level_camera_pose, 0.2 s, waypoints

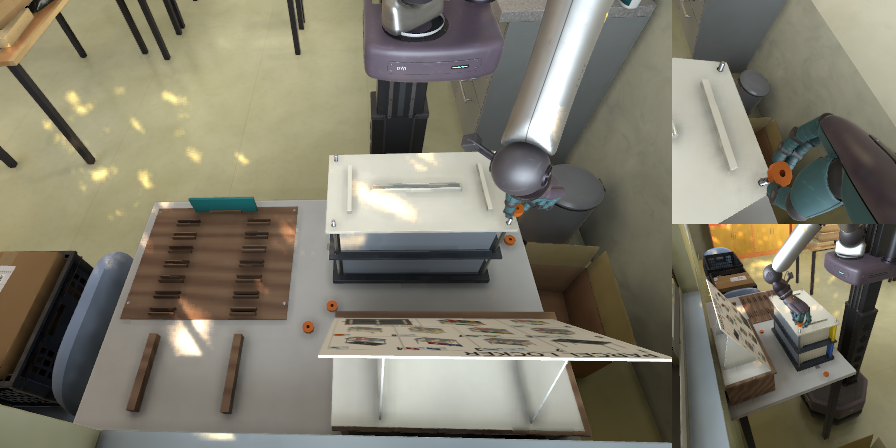R 316 630 465, 0 100 0, 78 0 62, 20, tips 15 30 124, 23 64 125, 6 65 125, -10 43 56, -22 42 51. Base. Camera 917, -5 82 57, 100 6 0
R579657366500600500578500562020t500500500i500500500m500500500r500500500l500500500 B500500500

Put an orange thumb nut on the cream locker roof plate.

R579659366500600500578500562005t502517495i499491497m500492497
